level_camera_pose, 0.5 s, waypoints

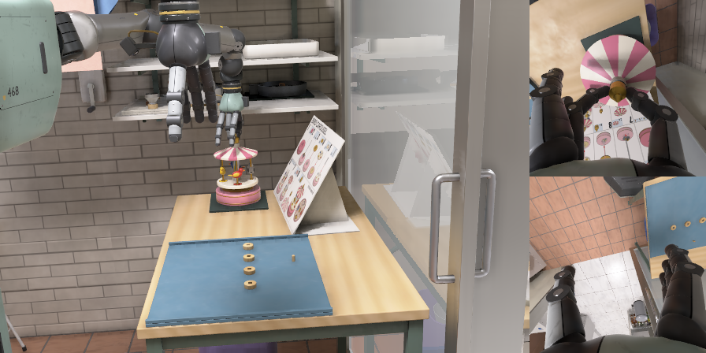R -124 148 864, 0 100 0, 12 0 99, 126, tips 0 -75 145, 23 74 147, 0 74 147, -23 74 147. L -114 369 1811, 0 100 0, 35 0 94, 19, tips 0 20 144, 23 -82 144, 0 -18 146, -23 -78 145. Base. Camera 591, -1 27 96, 100 4 0
R469537466500600500512500599126t500500500i500500500m500500500r500500500 L472592703500600500535500594019t500500500i500500500m500500500r500500500 B500500500

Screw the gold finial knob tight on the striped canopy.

L472592703500600499599500511004t500485494i500501500m500524489
